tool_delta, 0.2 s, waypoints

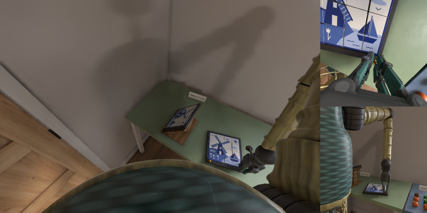R 483 828 213, 1 100 0, 94 -1 -33, 11. Camera 883, 0 77 64, 100 0 0

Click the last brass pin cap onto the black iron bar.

R500500502500500500489
